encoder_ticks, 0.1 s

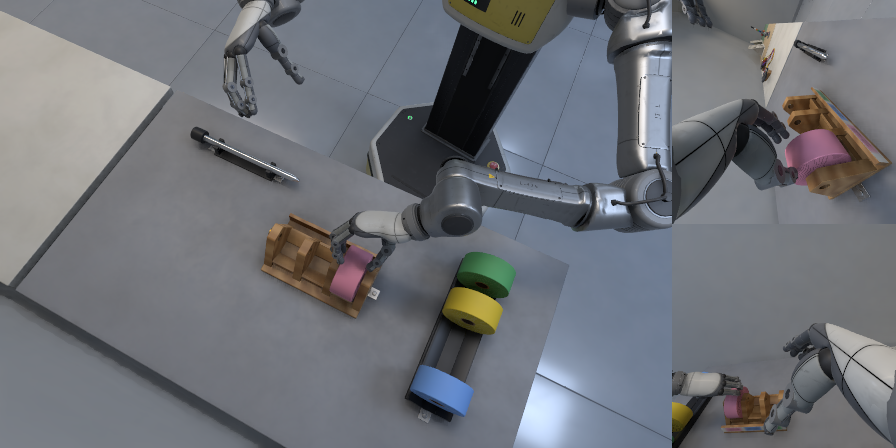R joints 39 41 7 109 -118 80 -130, 639 -191 1124, 22 71 -67, 98 -12 19, 104, tips 9 -10 133, 25 112 135, 7 113 135, -11 113 131. L joints 60 46 -58 103 56 -46 -18, 744 73 925, 52 2 -85, -19 98 -9, 48, tips 14 -21 134, 25 -85 136, 7 -86 136, -11 -78 131. Torso joints 665. Base. Camera 985 186 1734, -31 -22 -92, -59 81 1
2497,2519,2130,3291,707,2956,570,104,9,-10,133,25,112,135,7,113,135,-11,113,131,2736,2568,1386,3215,2690,1522,1849,48,14,-21,134,25,-85,136,7,-86,136,-11,-78,131,665,0,0,2048

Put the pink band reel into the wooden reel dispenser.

2498,2520,2130,3291,707,2956,571,104,9,-10,133,25,112,135,7,113,135,-11,113,131,2749,2585,1424,3223,2713,1487,1925,63,12,-12,134,25,-92,136,7,-93,136,-11,-91,131,665,0,0,2048
